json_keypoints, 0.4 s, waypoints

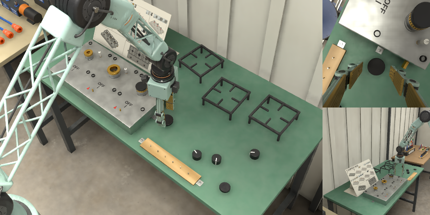R 781 -28 54, 0 1 -100, 94 35 0, 84. Camera 22 -810 1435, 43 46 -78, 67 -74 -6
{"arm": {"points": [781.0, -29.1, 174.1, 731.8, -46.3, 54.2, 829.4, -10.2, 54.1]}}

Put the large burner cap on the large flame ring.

{"arm": {"points": [781.3, -28.3, 170.5, 732.5, -46.4, 50.5, 830.0, -10.3, 50.5]}}
